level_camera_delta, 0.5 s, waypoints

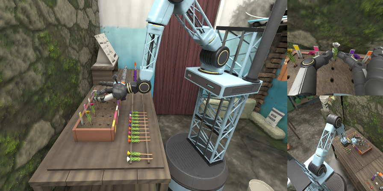R -249 388 746, -96 29 -4, -6 -4 100, 10, tips 0 -18 176, 30 118 163, 0 15 178, -30 116 164. Camera 553, 2 44 90, 100 -4 0

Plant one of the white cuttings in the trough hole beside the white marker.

R502542500499500500490t500502499i500502499m500497499r500500500
